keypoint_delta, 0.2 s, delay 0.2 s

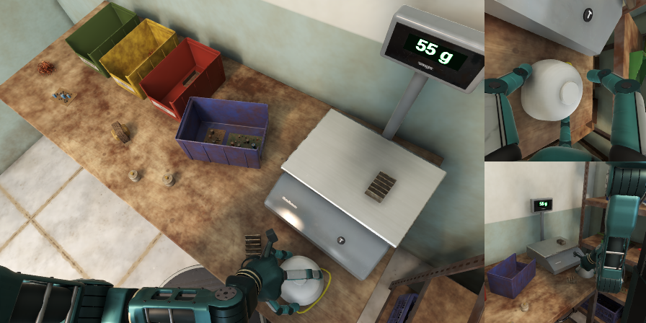R 38 756 72, 72 70 4, 40 -36 -84, 103, tips 0 -67 153, 41 24 152, -56 32 153. Camera 801, -12 88 45, 99 13 0

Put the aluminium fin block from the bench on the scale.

R500499500487512527513489473t500490500i523514501m490506500
